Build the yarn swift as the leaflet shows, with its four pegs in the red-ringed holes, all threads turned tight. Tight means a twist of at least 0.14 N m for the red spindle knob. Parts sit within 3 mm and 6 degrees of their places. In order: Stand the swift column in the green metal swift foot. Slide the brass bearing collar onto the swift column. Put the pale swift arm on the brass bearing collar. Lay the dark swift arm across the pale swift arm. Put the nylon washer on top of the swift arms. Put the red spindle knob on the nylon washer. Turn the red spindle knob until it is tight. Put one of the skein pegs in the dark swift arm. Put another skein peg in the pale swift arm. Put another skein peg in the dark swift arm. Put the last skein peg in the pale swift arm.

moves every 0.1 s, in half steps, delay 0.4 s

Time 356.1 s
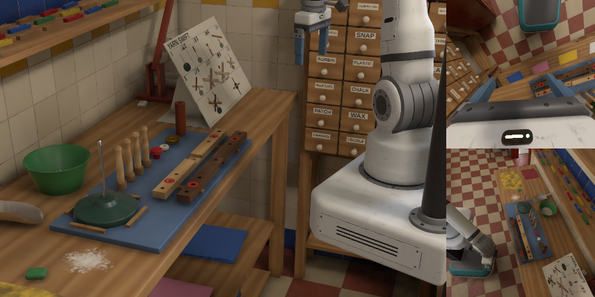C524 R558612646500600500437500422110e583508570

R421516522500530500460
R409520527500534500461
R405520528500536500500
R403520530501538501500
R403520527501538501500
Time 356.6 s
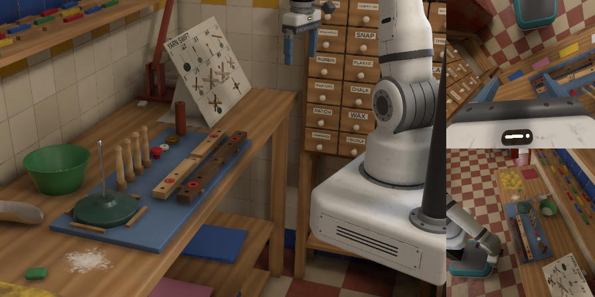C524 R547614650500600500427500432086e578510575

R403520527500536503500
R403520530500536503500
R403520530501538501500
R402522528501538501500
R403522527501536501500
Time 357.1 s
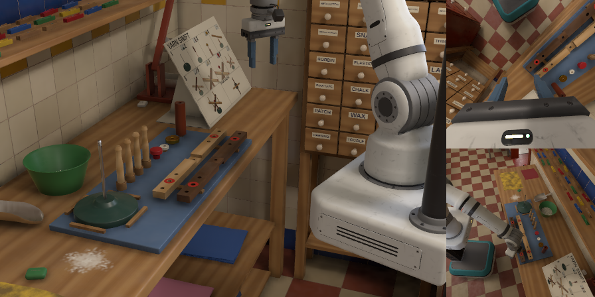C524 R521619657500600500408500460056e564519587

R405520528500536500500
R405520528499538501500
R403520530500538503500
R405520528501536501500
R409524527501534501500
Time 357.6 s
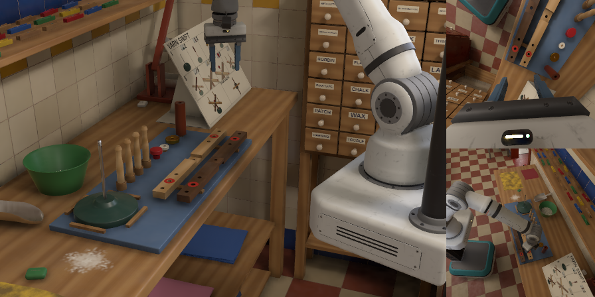C524 R496625665501600500400501493056e548532597

R424536522501532501500
R444546516501528501500
R469546509500522500500
R487538505500514500500
R499522501501506501500
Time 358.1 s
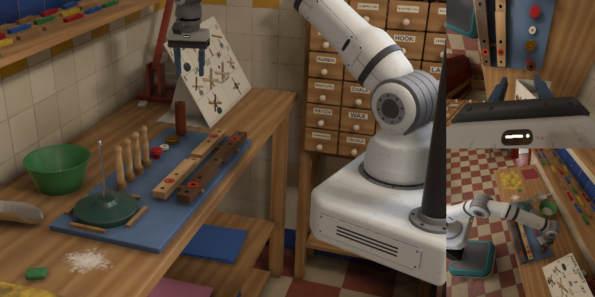C524 R472632672500600500403500526056e533553606

hold
hold
hold
R499512499
R499528499
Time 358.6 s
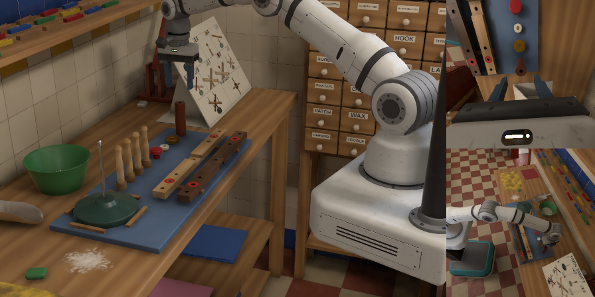C524 R468640674500600500407500537056e529560608

R497548500
R499560501
R499560499
R501550499
R500534500
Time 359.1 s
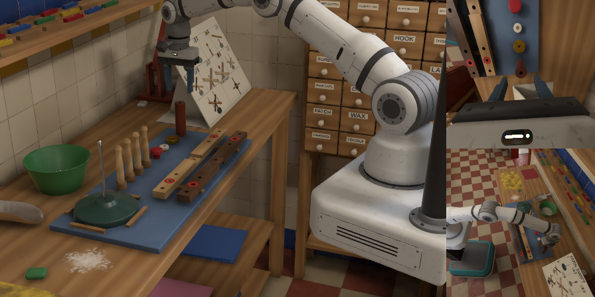C524 R467645674500600500407500537056e529563608

R500526500
hold
hold
hold
hold
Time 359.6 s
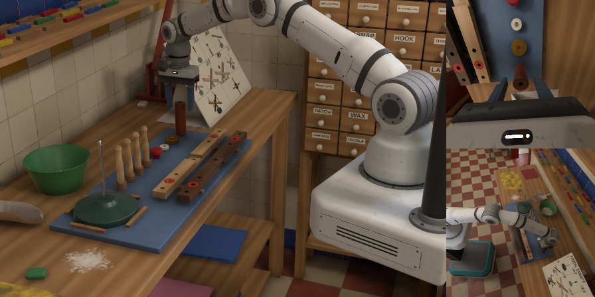C524 R467657674500600500407500537056e527568610

R500500500499500501460
R500500500499500501460
R501500501500500500460
R500500500500500500460
R501500499500500500460
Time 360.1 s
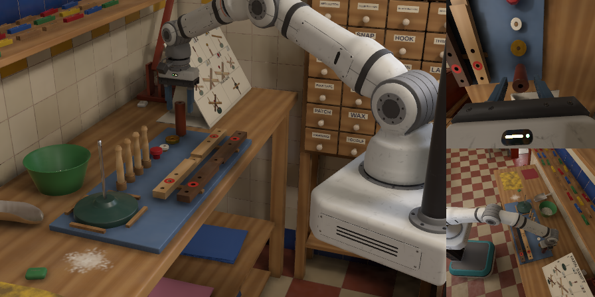C524 R467658674500600500407500537056e527568610

R501500499500500500467
R500496500
R500482500
R499462499
R498434493
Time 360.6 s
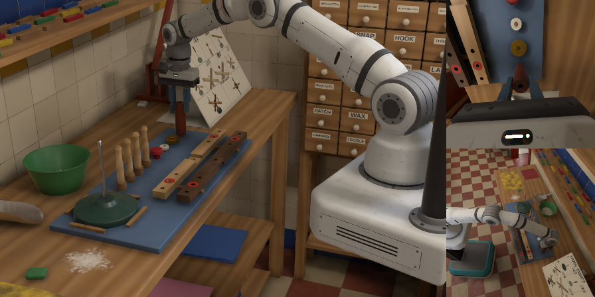C524 R467658674500600500407500537031e527568610

R495414485
R490412466
R484420450
R477434431
R472448416
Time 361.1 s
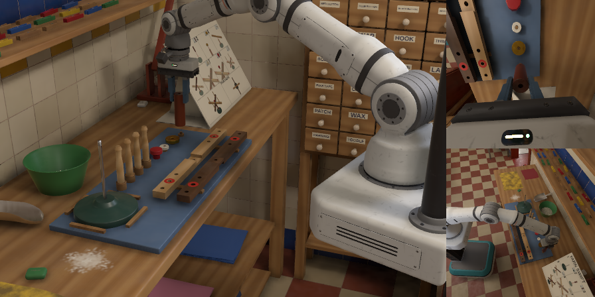C524 R466645672499600500407499537031e528562607

R469462405
R467470401
R466472399
R466474396
R466474396
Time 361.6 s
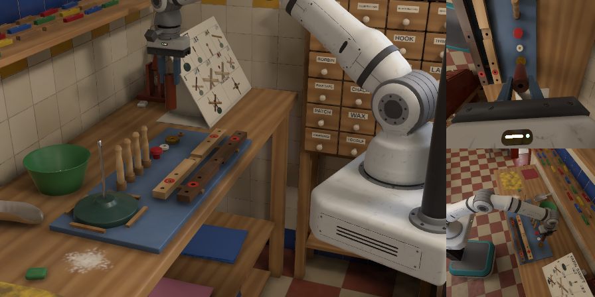C524 R460629653500600500407500537031e529547595

R466474396
R467474398
R467474398
R467474398
R466474399
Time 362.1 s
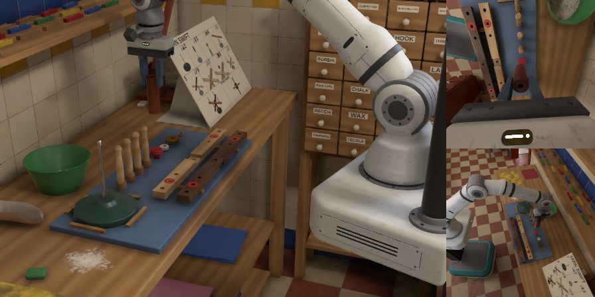C524 R451623626500600500407500537031e527537580

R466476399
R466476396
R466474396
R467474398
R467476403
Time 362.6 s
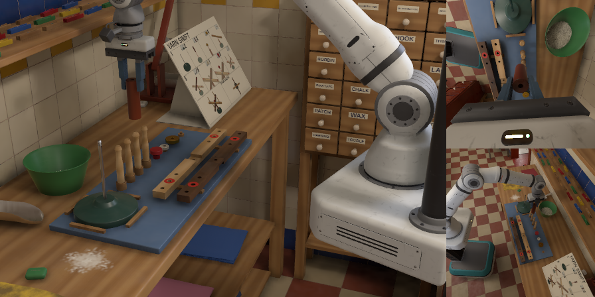C524 R442616599500600500407500537031e526533567

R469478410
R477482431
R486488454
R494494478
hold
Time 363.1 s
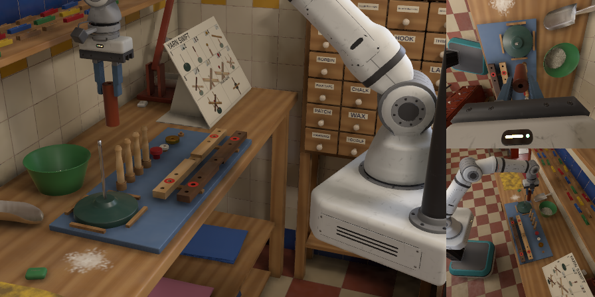C524 R433610573500600500407500537029e522533555

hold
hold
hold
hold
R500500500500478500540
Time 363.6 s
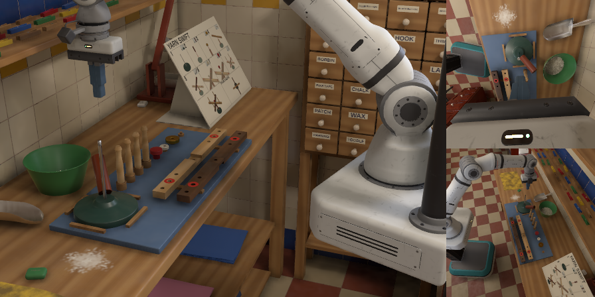C524 R431608567500600500407500537000e521534553

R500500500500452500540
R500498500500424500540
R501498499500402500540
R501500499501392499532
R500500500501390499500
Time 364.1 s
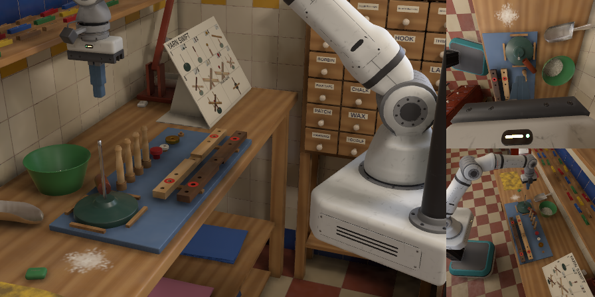C524 R431608567500600500402500521005e521534553

R500500500500390500500
R500500500500388500500
R500498500500388500500
R500498500500390500500
R500500500500390500500
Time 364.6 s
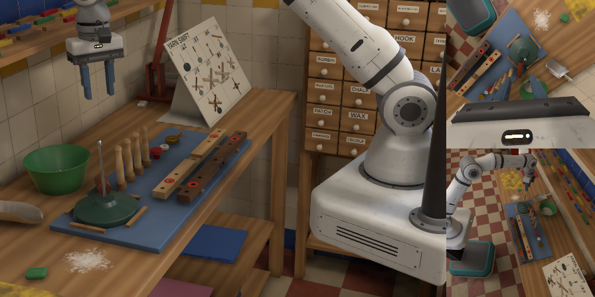C524 R431608567500600500426500433046e521534553

R501500501500390500500
R500500500501390499500
R500500500503390500500
R501500499501388501500
R501498499500392500500
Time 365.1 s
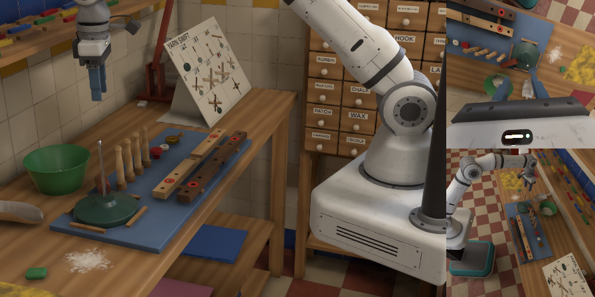C524 R431608567500600500518500402046e521534553

R500498500500410500500
R499502501500432500500
R497514509500458500500
R493526516500476500500
R487546526500478500500
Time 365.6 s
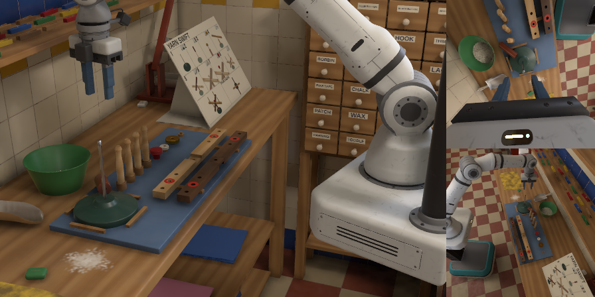C524 R431608567500600500591500458046e521534553

R483560533500474500500
R485568533500472500500
R489572526500472500500
R493576516500470500500
R496578507501470501500
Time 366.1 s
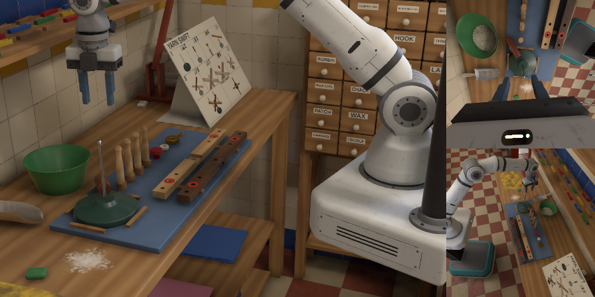C524 R429615571500600500599500485046e519536554

R499580504501468501500
R500580500500468500500
R500564500500476500500
R500544500500484500500
R501520499
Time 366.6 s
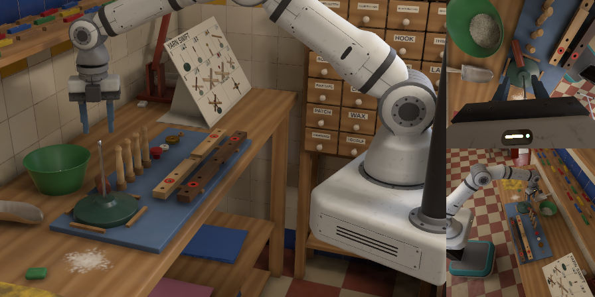C524 R427638576500600500599500515046e512546558

hold
R500500500
hold
R500502500
R499516501
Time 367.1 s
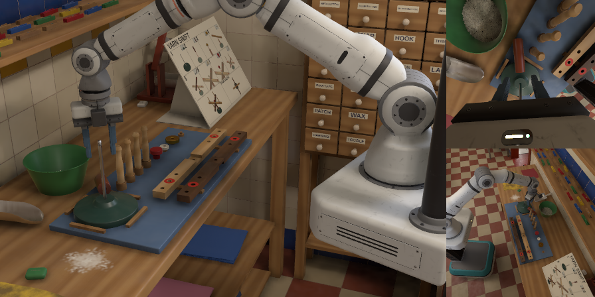C524 R427648576500600500596500528046e509550559

R497532500
R497550500
R500562500
R500566500
R500564500
R500552500
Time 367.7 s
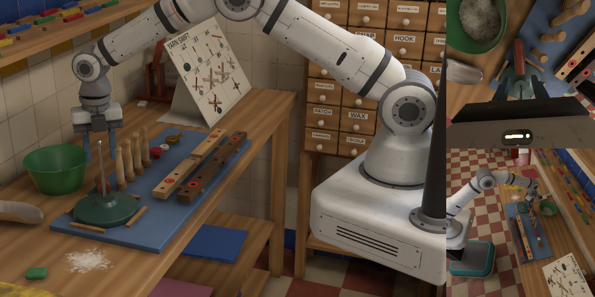C524 R426654576500600500596500528046e507554559

R500540500
R500530500
R500522500
hold
R501502499
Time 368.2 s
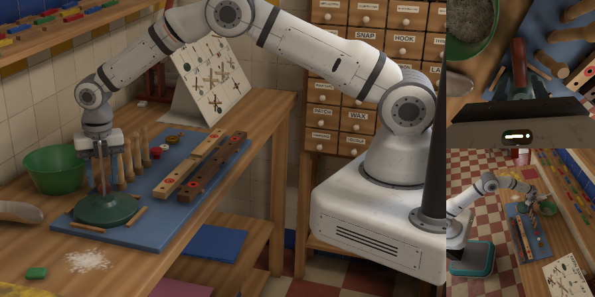C524 R426669576500600500596500528046e503562560

hold
R500500500
R500500500501500501460
R501500501501500501460
R500498500500500500460
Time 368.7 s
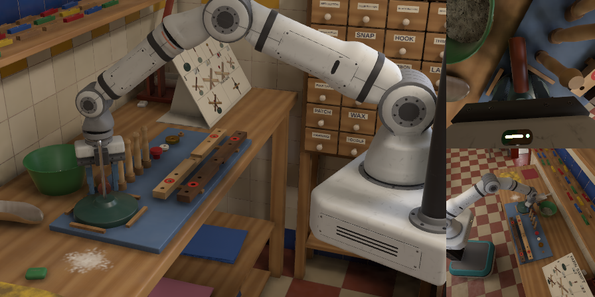C524 R426672576500600500596500528046e502563560

R500500500500500500461
hold
hold
R501498501
R501482501
R500460500
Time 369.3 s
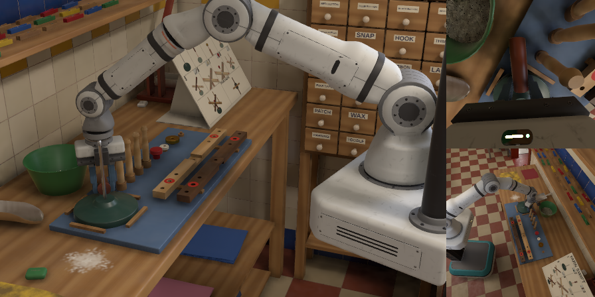C524 R426672576500600500596500528029e502563560

R500428500
R501406499
R500392500
R501390499
R507402498499506499500
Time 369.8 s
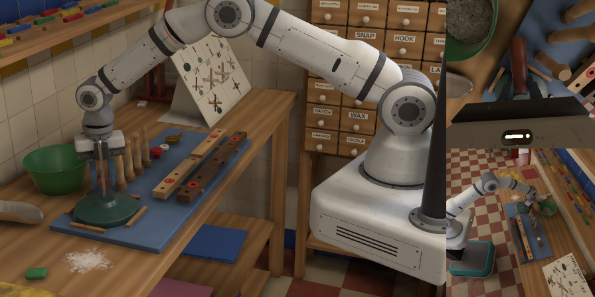C524 R426664576500600500596500528029e504558560

R517422497499514499500
R530448495500522500500
R542468490500526500500
R556484487500530500500
R565494487500534500500
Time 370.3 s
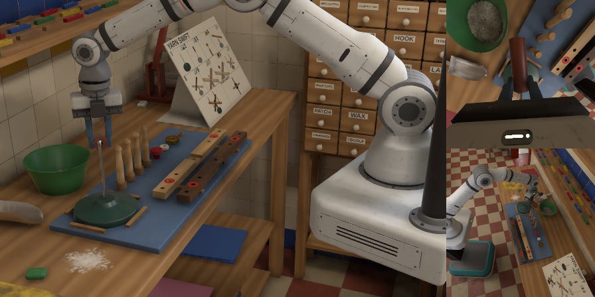C524 R428639576500600500597500524029e512545558

R566498482499534499500
R563500477499534499500
R556502470500534500500
R551504460500534500500
R544504451500534500500
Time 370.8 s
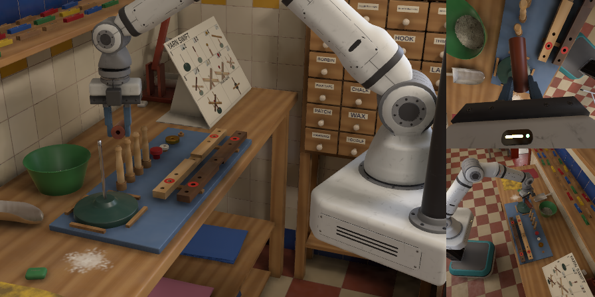C524 R442635573499600500600501496029e523533556

R538506442500534497500
R531508435499536499500
R525508430500538500500
R522508430500536500500
R518508434500534500500
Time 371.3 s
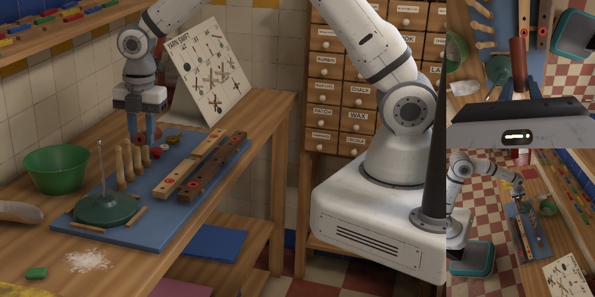C524 R455636561500600500593500464029e531525550

R514506447499526499500
R512504461499518499500
R505502480
R501500493
hold
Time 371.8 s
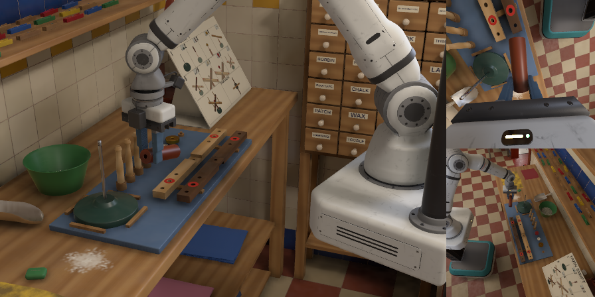C524 R460638544500600501578500438029e534522543

hold
R500498500500522500500
R500500500500548500500
R500500500500570500500
R500500500500584500500
R500498500499592501500
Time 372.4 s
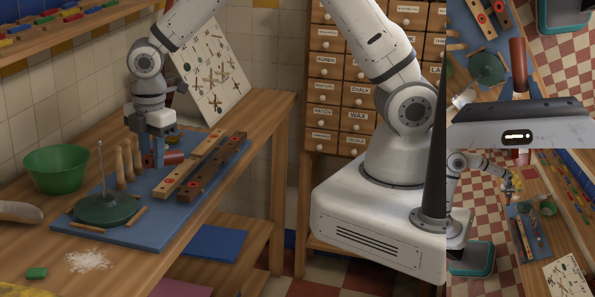C524 R461638542500600500575500434029e534522542

R500498500499592501500
R500500500500592500500
R500500500500594500500
R500500500500594500500
R501498501499592501500
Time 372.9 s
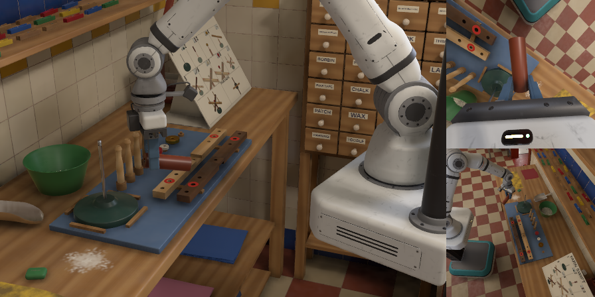C524 R461638542500600500513500401029e534522542

R500500500497592500500
R500500500499592499500
R500500500500580500500
R500500500501564501500
R499502499504538501500
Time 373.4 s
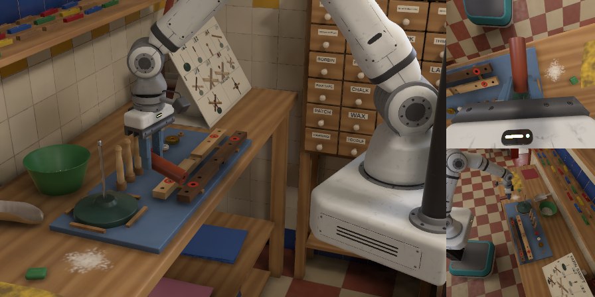C524 R461638542499600500434500425029e534522542

R499506499510516504500
R496512499520508505500
R497514500527508506500
R496518499531510508500
R496518499533510509500
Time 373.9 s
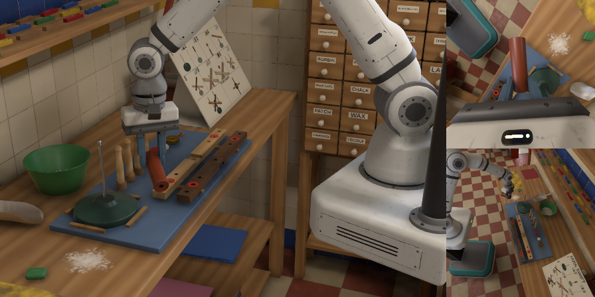C524 R461639542499600502404500471029e534522541

R496516499534510507500
R496516499533510506500
R496516499533512506500
R496516499534512505500
R496514499536510506500
